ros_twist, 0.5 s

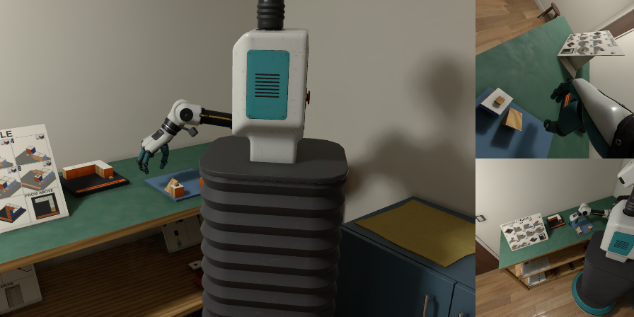R 405 -334 90, 18 -18 -97, 70 72 -1, 47, tips 15 16 124, 24 78 126, 6 77 125, -10 40 66, -22 39 60. Base. Camera -100 1121 639, 14 -94 -32, -99 -15 1

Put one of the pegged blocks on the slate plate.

twist: {linear: {x: -0.154, y: 0.068, z: -0.010}, angular: {x: 0.02, y: 0.00, z: -0.02}}
gripper: {position: 0.047}
thumb: {thumb_x: 0.000, thumb_y: 0.000, thumb_z: 0.000}
index: {index_x: 0.000, index_y: 0.000, index_z: 0.000}
middle: {middle_x: 0.000, middle_y: 0.000, middle_z: 0.000}
ring: {ring_x: 0.000, ring_y: 0.000, ring_z: 0.000}
little: {little_x: 0.000, little_y: 0.000, little_z: 0.000}
cmd_vel: {linear: {x: 0.000, y: 0.000}, angular: {z: 0.000}}
